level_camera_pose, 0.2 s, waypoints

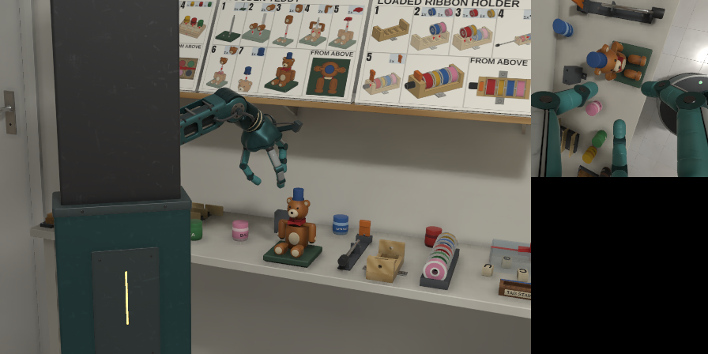R 28 421 1677, 28 93 24, -56 36 -74, 64, tips 0 -40 153, 35 20 153, -35 20 153. Base. Camera 641, 1 24 97, 100 -2 0
R507605669528593524444536426064t500500500i500500500m500500500 B500500500

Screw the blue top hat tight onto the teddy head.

R504606667533591526445541427064m499500500
